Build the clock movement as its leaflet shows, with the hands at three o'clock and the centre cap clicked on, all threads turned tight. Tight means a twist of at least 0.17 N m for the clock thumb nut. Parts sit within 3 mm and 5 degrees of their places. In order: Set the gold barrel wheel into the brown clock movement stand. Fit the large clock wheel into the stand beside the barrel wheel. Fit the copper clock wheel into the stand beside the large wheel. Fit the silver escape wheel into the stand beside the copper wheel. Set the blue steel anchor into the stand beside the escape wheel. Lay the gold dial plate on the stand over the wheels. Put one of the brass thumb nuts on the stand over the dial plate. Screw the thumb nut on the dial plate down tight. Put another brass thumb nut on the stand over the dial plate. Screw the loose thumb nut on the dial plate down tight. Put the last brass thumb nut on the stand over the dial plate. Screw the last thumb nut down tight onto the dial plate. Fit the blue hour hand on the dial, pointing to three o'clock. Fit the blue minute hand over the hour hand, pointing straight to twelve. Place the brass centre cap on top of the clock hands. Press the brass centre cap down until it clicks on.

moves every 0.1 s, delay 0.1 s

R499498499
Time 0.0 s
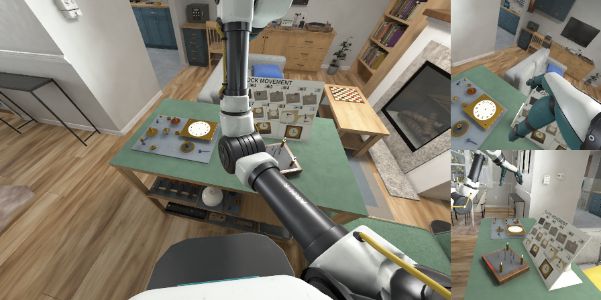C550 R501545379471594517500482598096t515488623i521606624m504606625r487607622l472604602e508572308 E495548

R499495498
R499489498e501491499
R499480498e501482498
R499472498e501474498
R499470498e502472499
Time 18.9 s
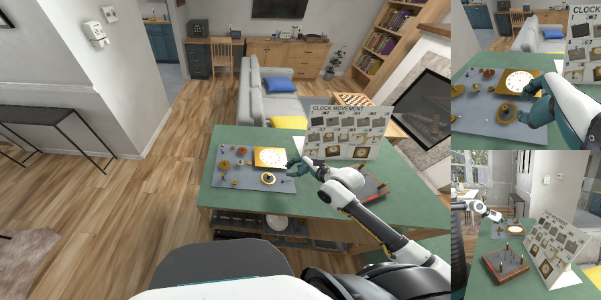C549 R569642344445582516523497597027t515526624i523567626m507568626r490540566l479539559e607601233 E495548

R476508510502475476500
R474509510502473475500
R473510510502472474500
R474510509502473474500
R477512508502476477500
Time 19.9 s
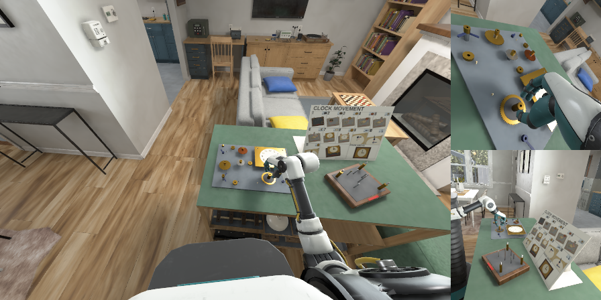C549 R555658349500600499456500590027t515526624i523567626m507568626r490540566l479539559e565630252 E495548

R499506500
hold
hold
hold
hold
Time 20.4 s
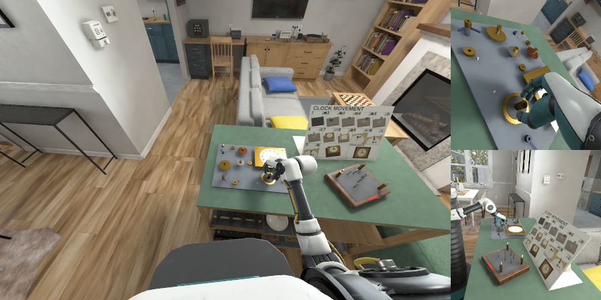C549 R555660350500600500456500590027t515526624i523567626m507568626r490540566l479539559e564630252 E495548

hold
hold
R500498499
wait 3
R498498499t500505500i500495500m500494500
hold
R498499499i500494500m500494500
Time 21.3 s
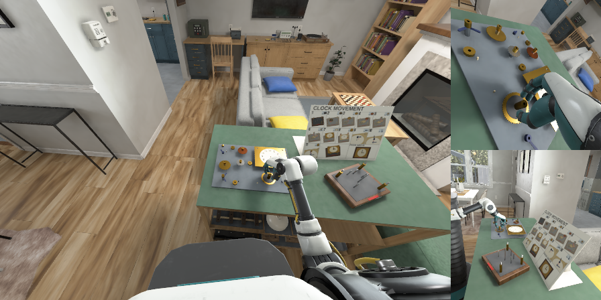C549 R555660349500600500456500590023t515528624i523565626m507566626r490540566l479539559e564630251 E495548

Rt500504500i500494500m500494500
R499499499t500503500i500494500m500494500
Rt500504500i500494499m500494499
Rt500504500i500494499m500499499
R499498499t500501500i500499500m500498499
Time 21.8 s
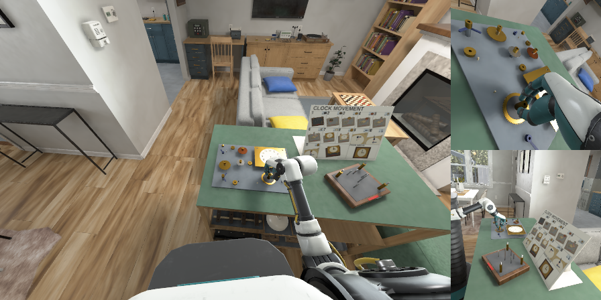C549 R555660349500600500456500590011t515532625i524557625m507559626r490540566l479539559e564630251 E495548

R499492499t501509498i499497499m499494498r500500499l500500499
R500484499500501500500t501515494i498494497m499490496r500500497l500500497
R504473499501503500500t501514495m499491496l501500497
R511467498500507500500t501511496i499495498r500500497
R526471495500517500500t501506498i500496499m500497499r500500497l501501498
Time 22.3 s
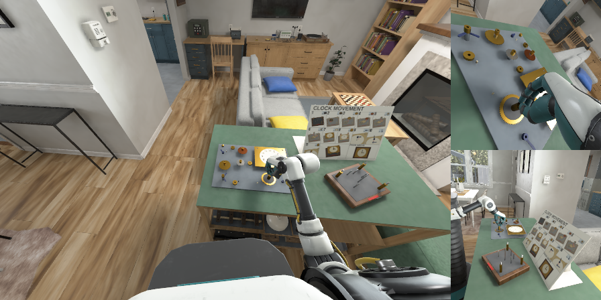C549 R556653349500600501459499591000t516543621i522552624m506551623r490540563l479539557e568629252 E495548

R540479493500526500500t499495503i501501502m501500503r500500503l500500503
R532489494500520500500t499496503i501500502
Rt499498503i501498501m500500502
Rt500502501i500497500m500499500
Rt500504500
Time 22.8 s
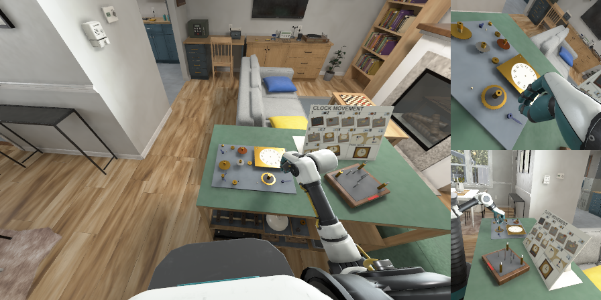C549 R568646347500600501485499599000t515539624i524553626m506551626r490540566l479539559e578625248 E495548

R498497500t500501499
R500491500t500496500i500505501m500504500
R501484499500501501500t500489500i501512500m500513500
R500476499500502503500t500486500i500515501m500516500
R501474498501504506500i500513499m500513500
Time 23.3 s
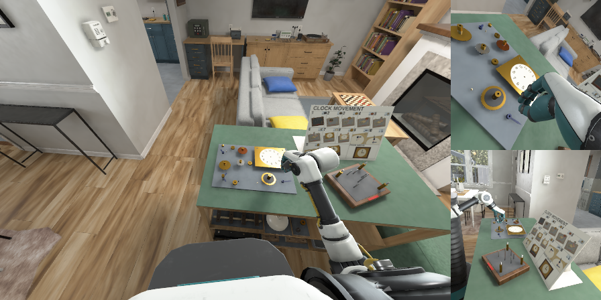C549 R568642346499600500485499599009t515534625i524558626m507558625r490540566l479539559e582623249 E495548

R503483496501509513500
R506495493501514521500
R508504491502518528500
R509508490502520531500
R508509490502521531500
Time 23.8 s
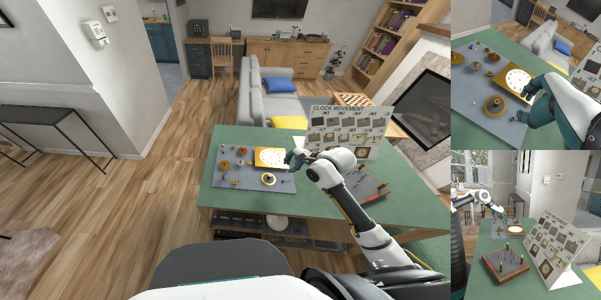C549 R570638344468594507508495600027t515526624i524568625m507568625r490540566l479539559e607602237 E495548

R506508491502518527500
R503506493502513520500
R501504496501508512500
R500501499500504506500
hold
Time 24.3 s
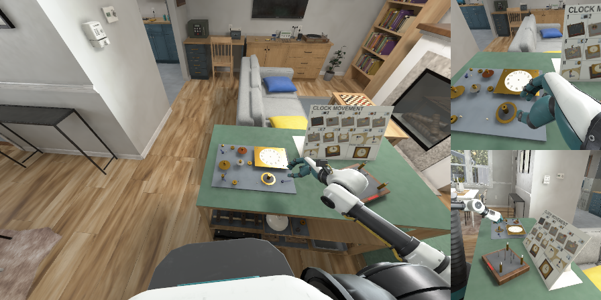C549 R571640341440578520532499595027t515526624i524568625m507568625r490540566l479539559e614591231 E495548

hold
hold
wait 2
R498499501
hold
hold
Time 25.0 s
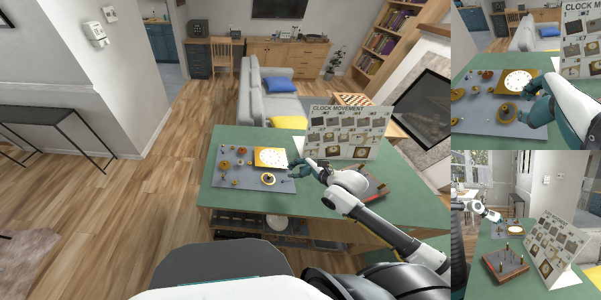C549 R572641341439576521533500594027t515526624i524568625m507568625r490540566l479539559e613591230 E495548

R499500501
hold
hold
R496500502500497496500
R492501504501493492500
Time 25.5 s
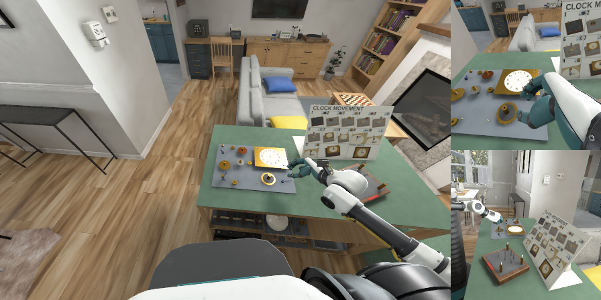C549 R572641341439577521533500594027t515526624i524568625m507568625r490540566l479539559e613593230 E495548

R485504507501486486500
R480507509501480481500
R476508510502475477500
R474508511502473475500
R473509511502473474500
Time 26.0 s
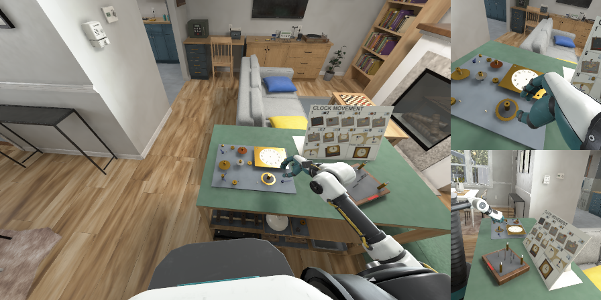C549 R565644344457590509506494600027t515526624i524568625m507568625r490540566l479539559e599610236 E495548

R474510510502473474500
R477512508501476477500
R481515506501481481500
R489520503501488488500
R495524501501494494500
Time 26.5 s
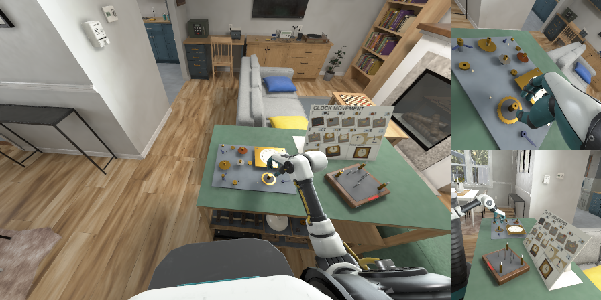C549 R556651348495600500462498593027t515526624i524568625m507568625r490540566l479539559e569628251 E495548

R498521500
R499514499500499499500
R499506499
hold
hold
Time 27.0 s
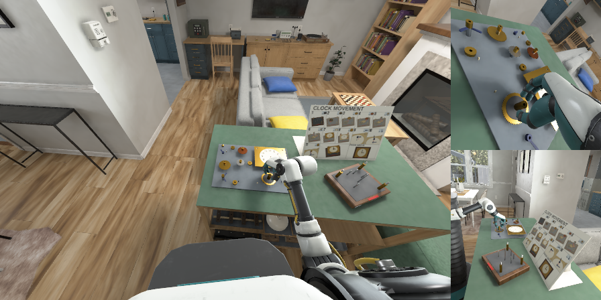C549 R555660349500600500456500590027t515526624i524568625m507568625r490540566l479539559e563630251 E495548

R499498500
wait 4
R499498499
hold
hold
hold
R499499499t500506500i500496500m500495500
R499499498
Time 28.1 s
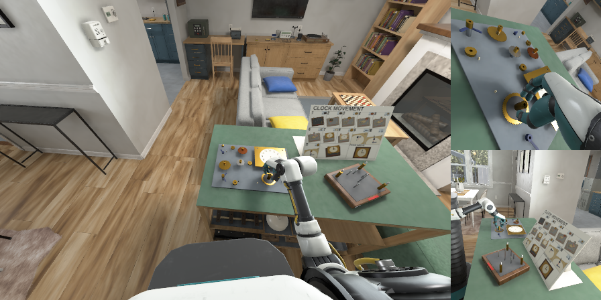C549 R555660349500600500456500590027t515526624i524568625m507568625r490540566l479539559e564630251 E495548

R499499498500501500500i500496500m500495500
Rt500504500i500496500m500494500
Rt500504500i500496500m500495500
Rt500504500i500496500m500494500
R499498500t500504500i500495500m500500499
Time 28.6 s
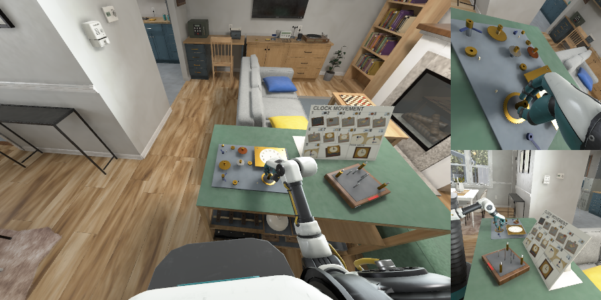C549 R555660348500600500457500590013t515533625i524561625m507560626r490540566l479539559e563630250 E495548

R499497500t500499500i500496500
R499492500i500495500
R499484500i500495500
R504474499500503500500t501509498i499497499m500496499
R511468498500507500500t501516496i498496498m499493498r500500497l500500498
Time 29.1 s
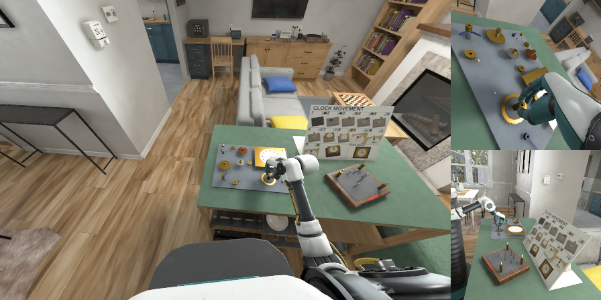C549 R555655348500600500458500591009t515534624i524554625m507560625r490540566l479539559e565630251 E495548

R527471495500517500500t502522492i498494496m499491496l501500497
R542479492500527500500t499500501i501498501m500498501r500500501l500500501
R556485490500535500500t499497502i501499501m500499502
R562485490500539500500i501498501
R564486489500540500500t500501501i500497500m500496501
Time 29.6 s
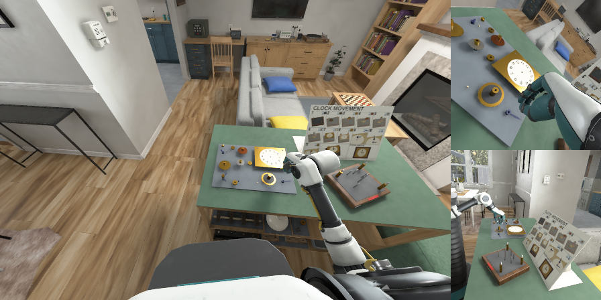C549 R574645345500600500498500600000t515541624i524553625m506555625r490540566l479539559e581624246 E495548

R564486490500541499500t501502499i499498499m500499499
R564487490500541499500t501510497i498494498m500495498r500500498l501500498
R565487490500542500500t502518493i497490496m499492495r500500497l501500497
R565487490500542500500t501510497i499494498m500495498r500500497
R565486490500542499500t501502500i500498500m500499500r500500497l501500497
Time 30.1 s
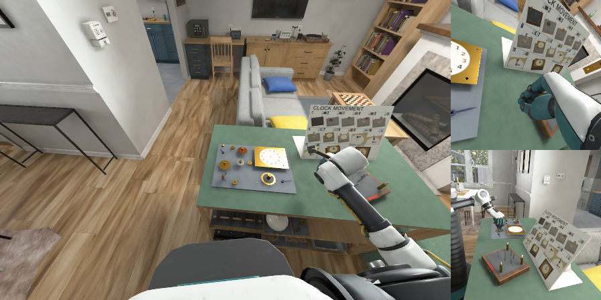C549 R607639339500600501564500576000t514544623i523550625m506551624r490540564l479539558e604605241 E495548

R565487489499542499500r500500497
R564487489499541500500i499498499r500500497l500500498
R564487490500540500500r500501498l500501499
R558488491500537500500t501504499
R543491492499528500500l500501500
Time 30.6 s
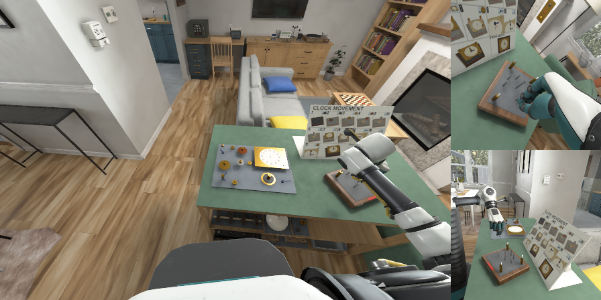C549 R643632333500600501600500509000t515543624i524551625m506552625r490540560l479540555e612593249 E495548

R526495494499519500500
R510497497m500498499
R502498498500503499500
hold
hold
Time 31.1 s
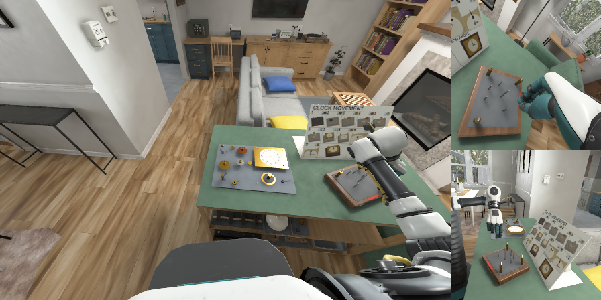C549 R651631331500600500600500492000t515543624i524551625m506552625r490541560l479540555e610594253 E495548

hold
Rt501501499i500499499m500500499r500501501
Rt500494500i501506500m500506500r500500502l500500502
Rt500486501i500513501m500513501r500500504l500499504
Rt500483501i500514501m500514501r500499505
Ri499512500m500511500r500499503
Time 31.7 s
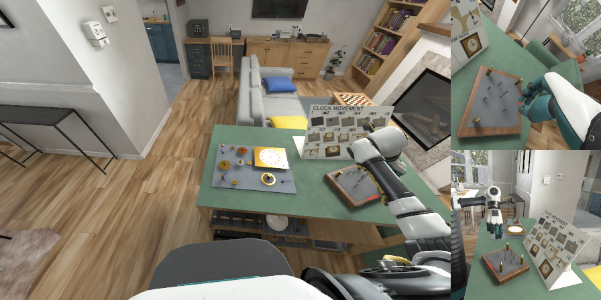C549 R651631331500600500600500492015t515532625i524562626m506563626r490540564l478539558e610595253 E495548

Rm500505500r500500502l500500501
hold
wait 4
R499498500
R499495500
R499488500
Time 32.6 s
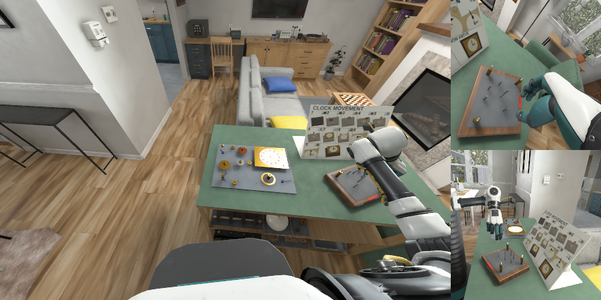C549 R651631332500600500600500492027t515526625i523568625m506568626r490540566l478539559e610595254 E495548

R497481501500499500500
R495475503501496501500
R487483509503490502500
R477499517506481504500
R465517522508474506500
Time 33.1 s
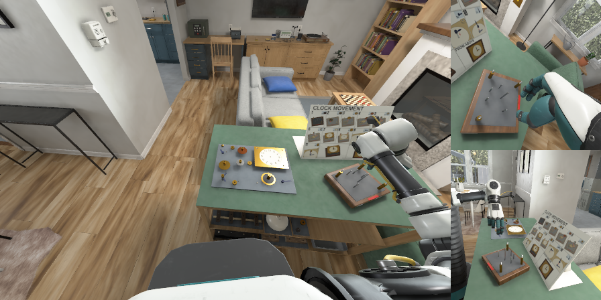C549 R647624334498600503600501502027t515526625i523568625m506568626r490540566l478539559e614587251 E495548

R455524524509470507500
R446526522511468508500
R440525519512468509500
R436522513512469510500
R432519508513470512500
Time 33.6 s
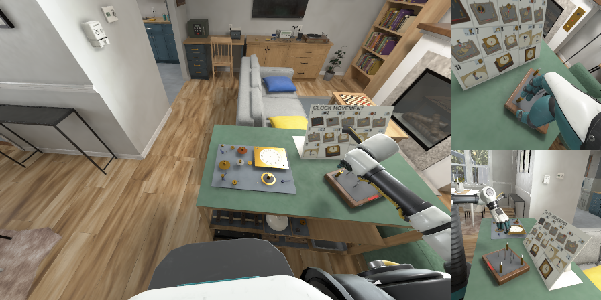C549 R625635345483598514587508549028t515526625i523568625m506568626r490540566l478539559e616586244 E495548

R429515502514471513500
R428511497514472513500
R430506492514475514500
R433501487514477514500
R445498486512482513500
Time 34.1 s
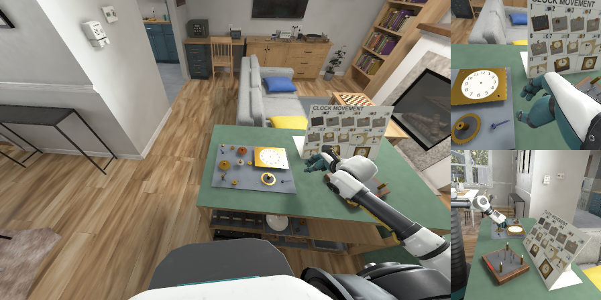C549 R586642346452585521548506588028t515526625i523568625m506568626r490540566l478539559e614591234 E495548

R462497489509488510500
R478497494505494506500
R490498498
R496499500501499501500
hold
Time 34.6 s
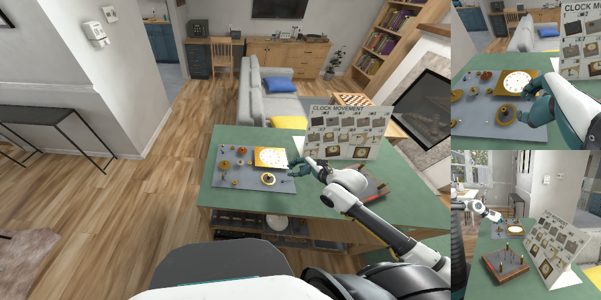C549 R572640342440577522534500594027t515526625i523568625m506568626r490540566l478539559e612593231 E495548

hold
hold
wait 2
R498500501
hold
hold
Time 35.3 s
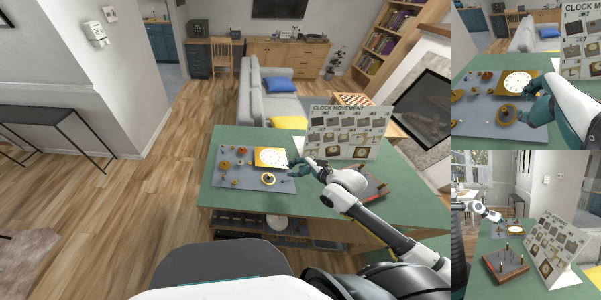C549 R572641342439576522533500594027t515526625i523568625m506568626r490540566l478539559e612594230 E495548

hold
R496500501500497497500
R492501503500492492500
R486504506501486486500
R481507509501480480500
R476509510501475477500
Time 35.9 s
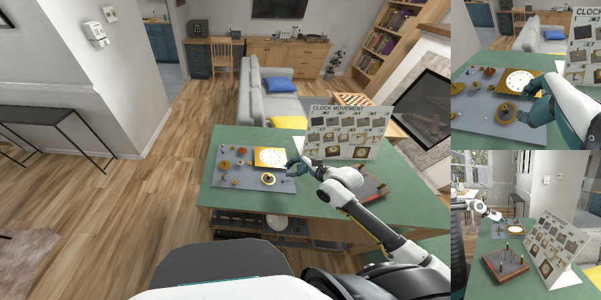C549 R569643344448584515520495598028t515526625i523568625m506568626r490540566l478539559e604606234 E495548

R473508510501473475500
R473509509502473474500
R474510508502473474500
R477512507501476477500
R481515505501480481500
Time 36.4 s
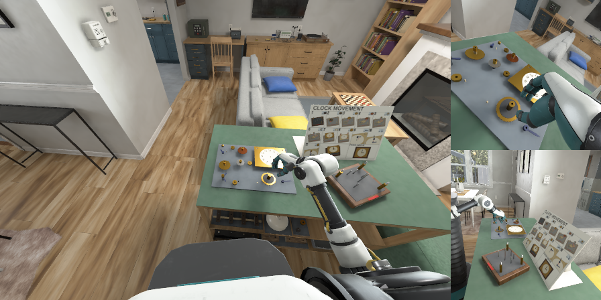C549 R559648347481598501476494597028t515526625i523568625m506568626r490540566l478539559e580624247 E495548

R488521503501488488500
R495524501501494494500
R499520500
R500513499
R499506499
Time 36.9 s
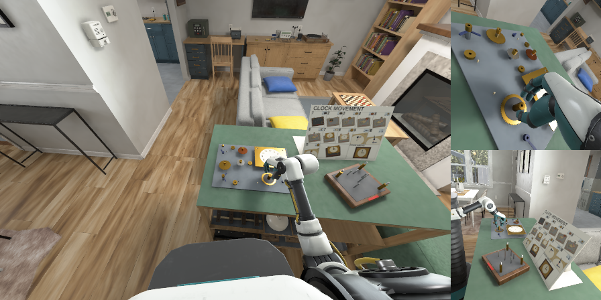C549 R555659349500600500457500590028t515526625i523568625m506568626r490540566l478539559e564630251 E495548

hold
hold
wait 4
R499498499
hold
hold
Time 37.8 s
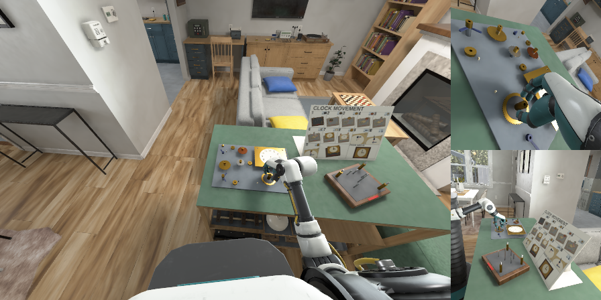C549 R555660349500600500457500590028t515526625i523568625m506568626r490540566l478539559e564630251 E495548

hold
Rt500507500i500495500m500495500
hold
Rt500507500i500495500m500494500
Rt500506500i500495500m500494500
Rt500501500i500495500m500494500
Ri500495500m500494500
